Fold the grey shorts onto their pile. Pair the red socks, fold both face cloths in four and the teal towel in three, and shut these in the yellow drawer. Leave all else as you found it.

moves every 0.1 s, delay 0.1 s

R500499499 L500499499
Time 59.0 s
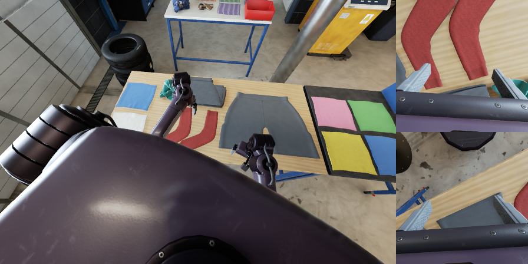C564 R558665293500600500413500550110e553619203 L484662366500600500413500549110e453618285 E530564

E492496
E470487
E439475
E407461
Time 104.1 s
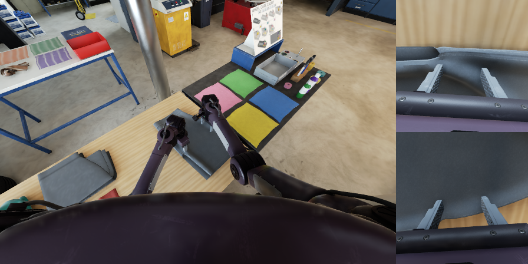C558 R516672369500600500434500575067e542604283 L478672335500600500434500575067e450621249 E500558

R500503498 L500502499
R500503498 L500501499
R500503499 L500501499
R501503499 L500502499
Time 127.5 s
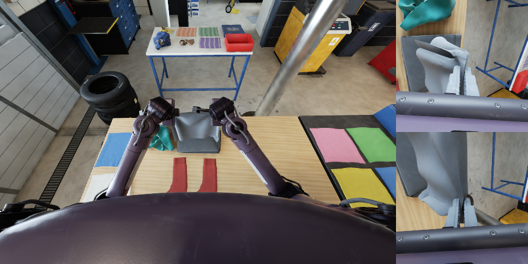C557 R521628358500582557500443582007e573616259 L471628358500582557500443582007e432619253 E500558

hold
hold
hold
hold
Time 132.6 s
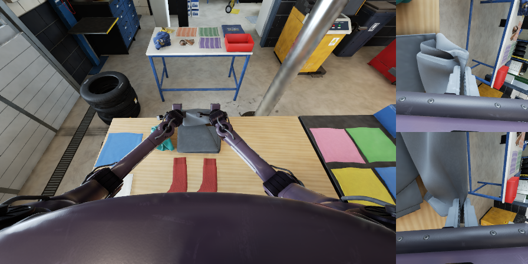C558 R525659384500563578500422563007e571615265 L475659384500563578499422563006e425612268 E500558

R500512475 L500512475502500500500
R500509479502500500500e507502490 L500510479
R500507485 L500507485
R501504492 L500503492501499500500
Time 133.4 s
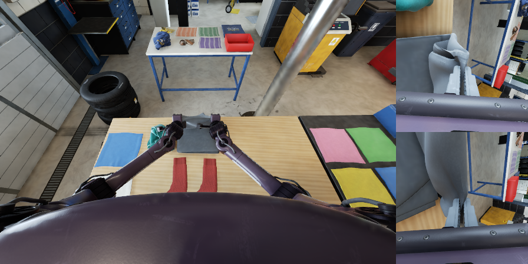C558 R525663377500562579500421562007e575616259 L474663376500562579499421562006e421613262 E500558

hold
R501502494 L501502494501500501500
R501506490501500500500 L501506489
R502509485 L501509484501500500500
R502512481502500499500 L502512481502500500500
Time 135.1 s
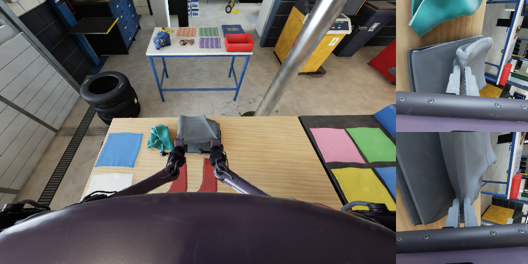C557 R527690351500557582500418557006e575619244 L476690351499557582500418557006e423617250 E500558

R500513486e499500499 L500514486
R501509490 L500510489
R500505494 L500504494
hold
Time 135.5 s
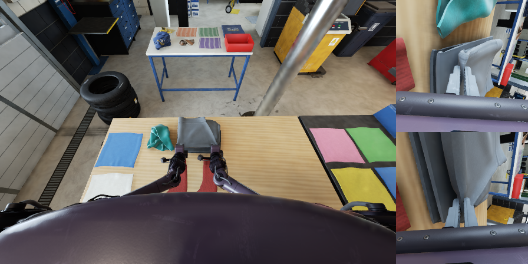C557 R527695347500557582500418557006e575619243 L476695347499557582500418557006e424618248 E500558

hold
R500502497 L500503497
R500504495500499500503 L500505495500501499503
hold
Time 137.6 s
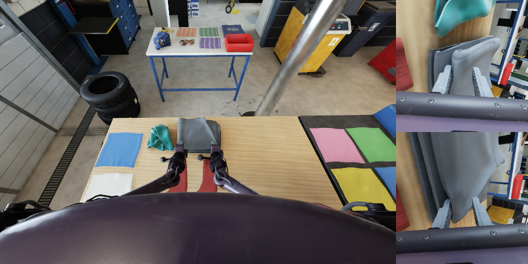C557 R526693348500557582499418557036e576619243 L476693348500557582500418557036e423617249 E500558

R500498484500500500504 L501498484500500500503
R501497476 L500497476
R501496472500500500506 L500496471500499501505
R500494471497501501500e511497486 L500494470497499501500
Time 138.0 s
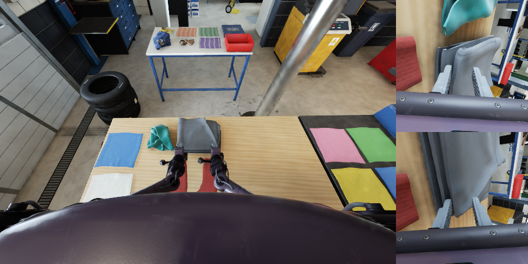C557 R527692339500558582500418558036e579619237 L476692339500558582500418558041e421617243 E500558

R500491473494501500507e513496489 L500491473494500500500
R500486476492500500500 L500486476492500500500
R500481478491500500500 L500481478491500500503
R500482483492500500500 L500481482492500500500
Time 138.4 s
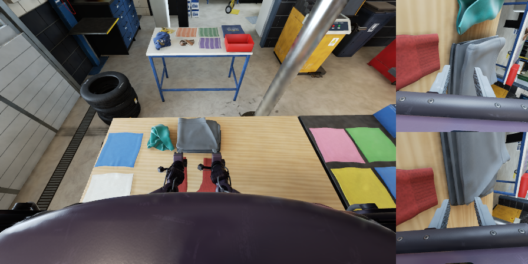C557 R527686328500567574500426567043e585616231 L476686328500567574500426567044e414615238 E500558

R500485488494500500500 L500485488494500500500
R501491494 L500492494
hold
hold
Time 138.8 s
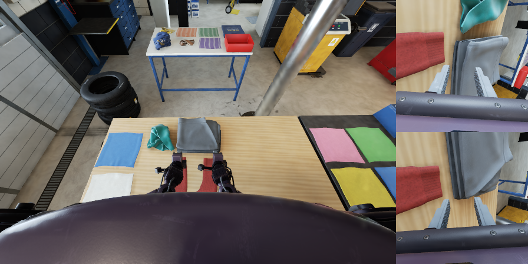C557 R527682325500571571500429571043e587615230 L476682325500571571500429571044e411613237 E500558

hold
R499500499499500500500 L500499497499497499500
R499500499497500500500 L500500495498493497500
R499500500495500500500 L500500492497490496500
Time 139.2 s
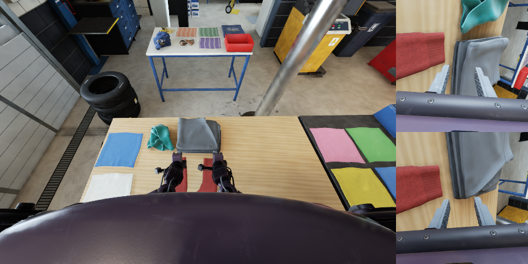C557 R527682325500572570500430572043e587616230 L476682324498572570496430571044e413614236 E500558

R499500500494500500500 L499500490495487495497
R499501500493500500500 L499500489495486494500
R499501500493500500500 L499501488495486494500
R498500500493500500500 L499501487495486495500
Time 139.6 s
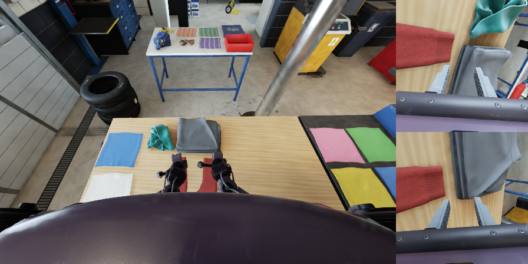C557 R526683325500578562500438578043e585616231 L475682320492577564477436574042e417616233 E500558

R499500500493500500500e498501505 L499501487495486495500
R499501500494500500500 L499501486495486494500
R499501500494500500497 L500501485496486494500
R498501499493500500500 L500501485496485495500
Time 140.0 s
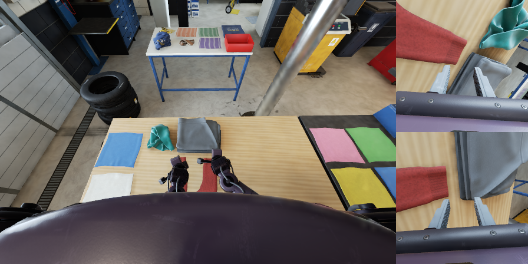C557 R526683326500584554500446584043e584617232 L475683314486582555455445571041e423618230 E500558

R498501499493500500500 L499500485495486495500
R499502499493499500500 L499501484495486494500
R499502498493499500500 L500501483495486494497
R499501498494500500500 L501501483495486494500
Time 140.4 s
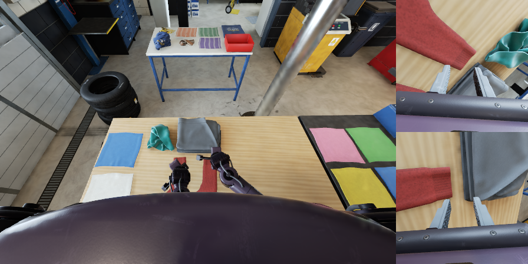C557 R525684326500589545499455589040e580618232 L475684308482587545436455562041e428619227 E500558

R498501499494500500500 L500501482495486495500
R498502499493500500500 L500501482495486495500
R498502499493500500497 L500501482495486494500
R498501499493500500500 L500501481495486494500
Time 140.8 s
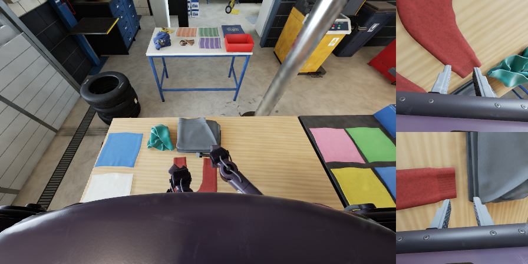C557 R524685326500594534500466594040e574620233 L475684299482593533419467548038e432619224 E500558

R499501499493500500500 L500501481495486495500
R499502499494500500500 L501501480495486494500
R498502498494500499500 L500501481495486494497
R498502498493500499500 L500502480495486495500
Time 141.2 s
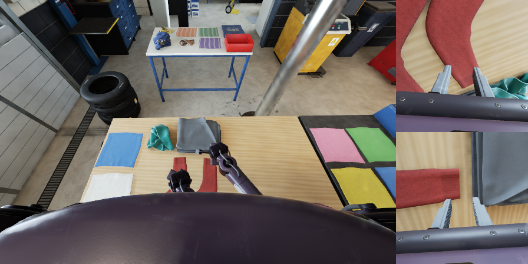C557 R524686326500597526499474597037e568621234 L475685292484596523409477533038e435618219 E500558

R498502499493500500500 L501502480495486495500e504498490
R498502498493500500500 L501501480495486494500
R498502498494500500500 L500501480496486494500
R498502498494500500500 L501502479495486494500
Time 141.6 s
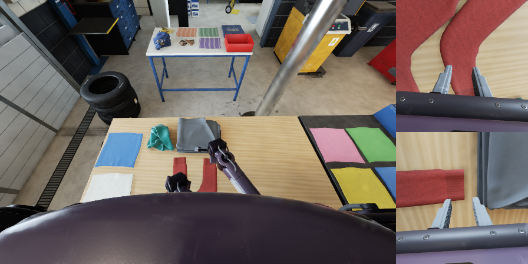C557 R523688325500599515499485599037e562622237 L475686283489599513402487514035e437617212 E500558

R499502498494500500497 L502501479495486494500
R499503497493500500500 L502501479495486495500
R498503497493500500500 L502502479496486495500
R498503498495500500500 L501503479497486495500
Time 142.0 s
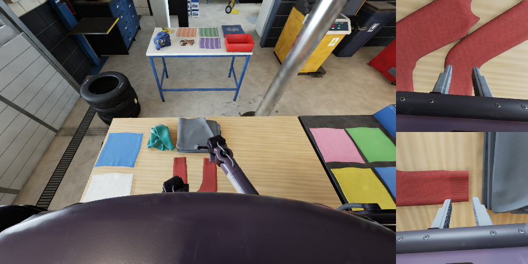C557 R522689324500600503499497600037e558622240 L476687273497600503401497490035e443613202 E500558

R498505498496500500500 L501505478497485496500
R499510498 L501511477498485498500
R499516499 L500518477500484500500
R498520500 L500525476501484500500e525479479
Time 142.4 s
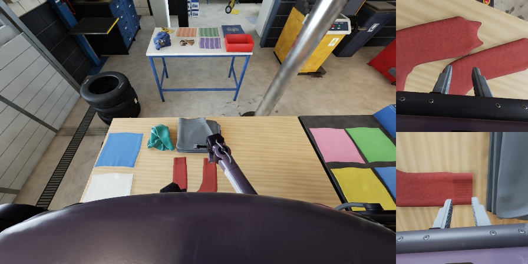C557 R521694324500600500499500600034e555621242 L476692264500600499406500466035e455604190 E500558

R498522500 L500527476501485500500e513484485
R498518499 L500522479500488500500e507489491
R499512499 L500515485500491500500e502494495
R499506499 L500508492e499497497
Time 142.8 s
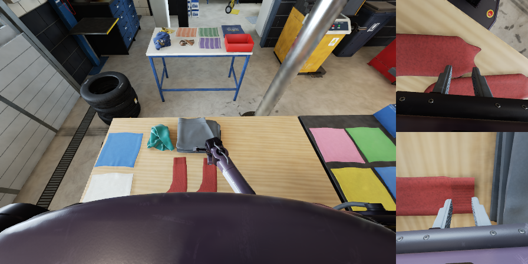C557 R521702324500600500499500600034e554621244 L477701256500600499413500450035e458599185 E500558

L500503497501499500500e499499499
hold
L500499499500500500500
hold
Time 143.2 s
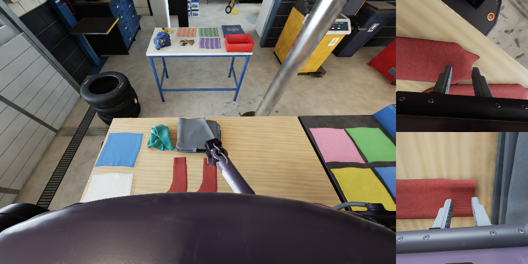C557 R520703324500600500499500600034e554621244 L477703255500600500415500448035e458598185 E500558

hold
R500501499 L501501501
R500502499 L503502502
R501503499 L505503502e499505504
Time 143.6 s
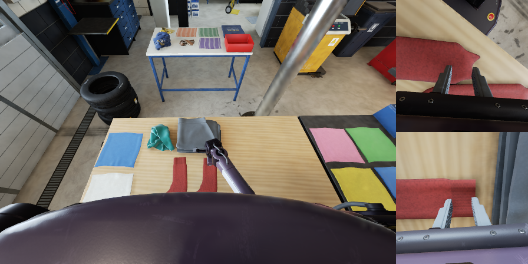C557 R521703324500600500499500600034e554621244 L478703255500600500415500448035e458599186 E500558

R501504499 L506504502e495506505
R501504499 L504504502e493506505
R500502499 L503502502e494505504
L502501500e496503502
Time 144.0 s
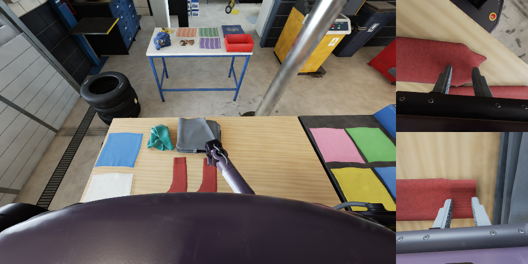C557 R521705324500600500499500600034e554621245 L479705256500600500414500448035e456601188 E500558

hold
hold
hold
R500501499 L500501499
R500502499
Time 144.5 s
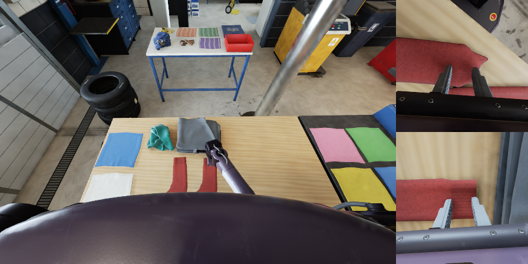C557 R521705324500600500499500600034e554621245 L479705256500600500414500448035e456602188 E500558

R500502499
R500502499 L500501500
R500503499
R500503499500501500496 L500501499500500500494
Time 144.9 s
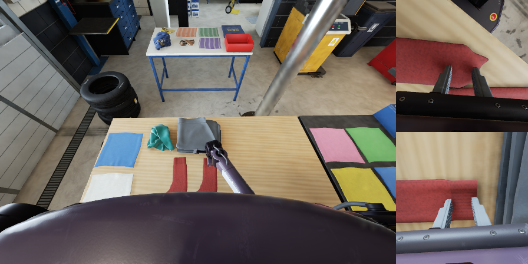C557 R521706324500600500499500600034e554621245 L480705256500600500414500448035e456602188 E500558

R500503498 L500500499
R500504497500500500490 L501500500500500500489
R500503496 L502500501
R501503495500500500494 L502499501500500500484
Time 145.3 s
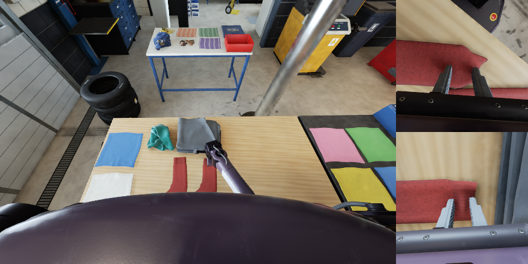C557 R521707324500600501500499600020e554621245 L480706257500600500414500448019e456602189 E500558

R501503495 L502499501
R501503495499500499495 L502500500501500500495
R501503494 L502501500
R501503495499500500495 L502502500500500500496
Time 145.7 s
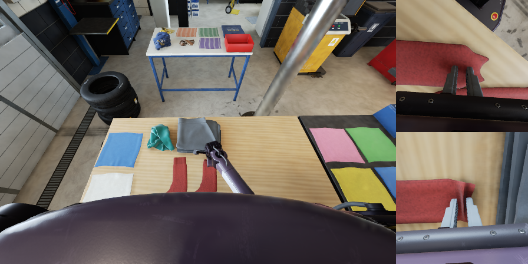C557 R521707323500600501500499600015e554621244 L481706257500600500415500448014e456602189 E500558

R501503494 L502502500
R501503495500500500497 L502502500500500500497
R501503494 L503501501
R501503494 L503501501500500500495
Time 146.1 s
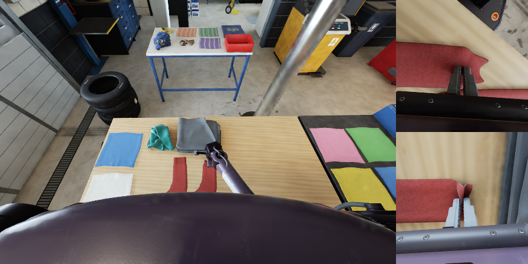C557 R521707322500600501500499600006e554621243 L482707258500600500415500448005e457603190 E500558

R501503494
L501501500
R501503495 L501501500
hold
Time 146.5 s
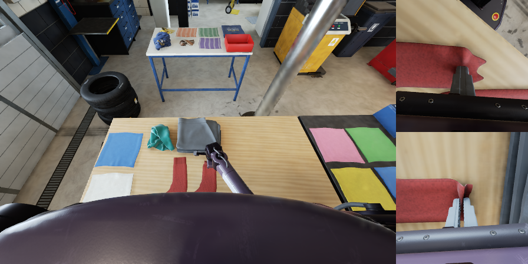C557 R521707321500600501500499600006e555621242 L482707258500600500415500448000e457603191 E500558

hold
L500502499
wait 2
L500497499
L501494499
L501491500
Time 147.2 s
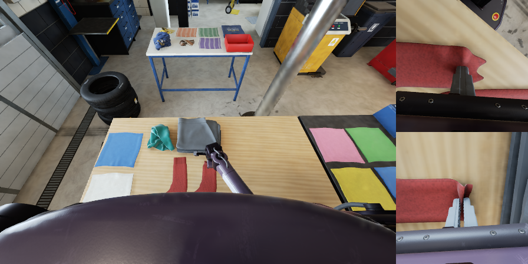C557 R521707321500600501500499600006e555621242 L483705258500600500415500448000e457603190 E500558

L500490500500500500521
L500494499
L501498499500500500540
L501499499500500500540
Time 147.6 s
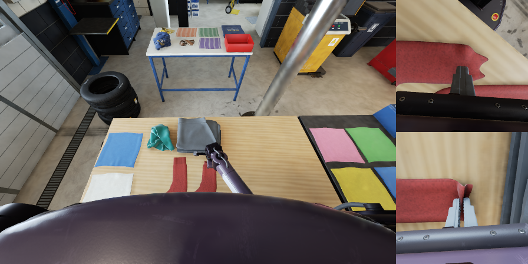C557 R521707321500600501500499600006e555621242 L483703258500600500415500448000e456603190 E500558

L502500499500500500540
L502501499500500500540
L501503500500500500539
L500505500
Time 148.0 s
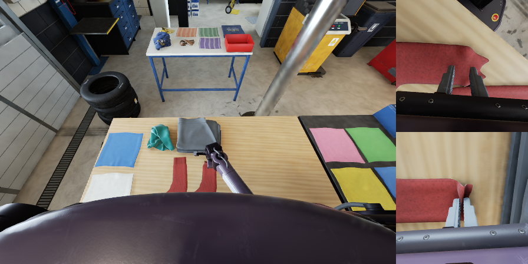C557 R521707321500600501500499600006e554621242 L483703258500600500414500448041e457603190 E500558

L500506499
L500504499
hold
hold
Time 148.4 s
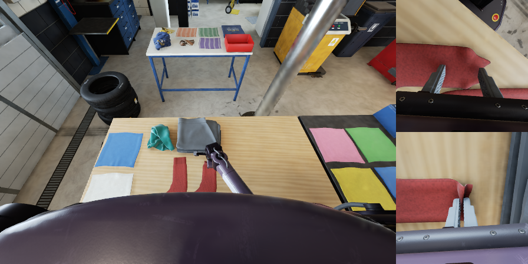C557 R521707321500600501500499600006e554621242 L483705258500600500414500448058e457603191 E500558

hold
hold
L500500499
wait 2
L500500499
L500501499
hold
L500501499
L500502499
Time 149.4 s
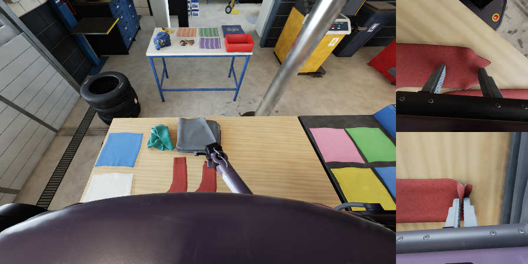C557 R521707321500600501500499600006e555621242 L483706258500600500414500448058e457603191 E500558

hold
L500501499500500500495
L501501500
L501501500500500500490
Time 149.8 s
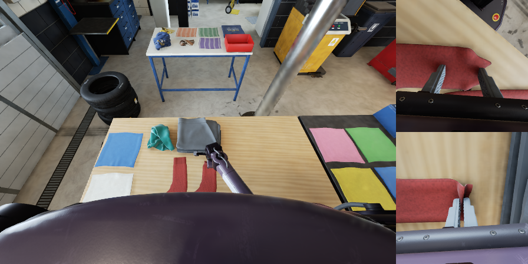C557 R521707321500600501500499600006e555621242 L484706258500600500414500448058e458604191 E500558

L502501500
L502502500500500500490
L502502500500500500494e496503502
L502502500500500500490
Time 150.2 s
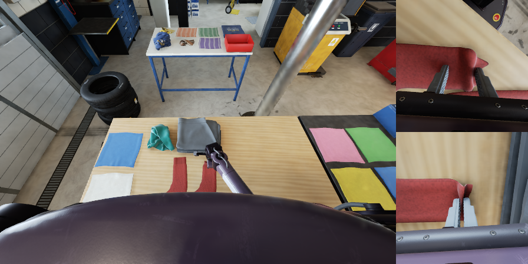C557 R521707321500600501500499600006e554622242 L484707259500600500415500448042e457604192 E500558

L502502500
L502502500500500500495
L502502501
L502502500500500500494
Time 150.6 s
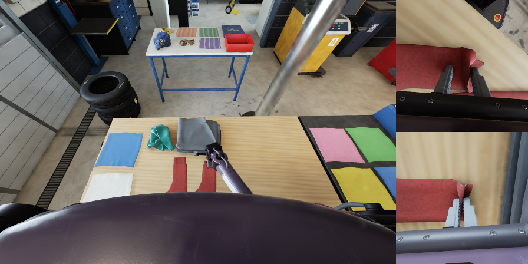C557 R521707321500600501500499600006e555621242 L485707259500600500415500448032e457605192 E500558

L503502501
L502502500500500500495
L502502500
L502502500500500501495e497503504
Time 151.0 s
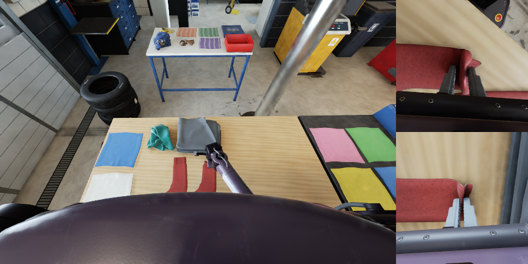C557 R521706321500600501500499600006e555621242 L486707260501600500415501448021e457605193 E500558

L502503501
L502502500500501500495
L502502501
L502502500500500500497
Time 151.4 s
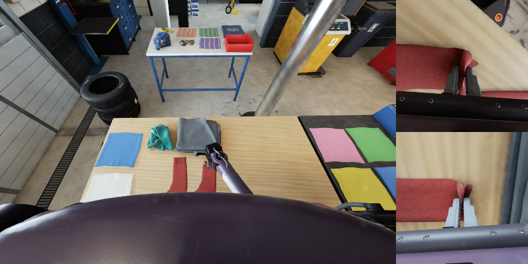C557 R521707321500600501500499600006e555621242 L487707261500600500414500448011e457606194 E500558

L503503501e498503504
L503502501500500500495
hold
L502503500
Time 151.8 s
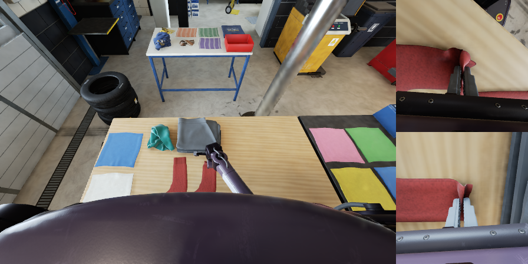C557 R521707321500600501500499600006e555621242 L488707261500600500414500448004e456607195 E500558

hold
L501502499
hold
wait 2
Le492504503
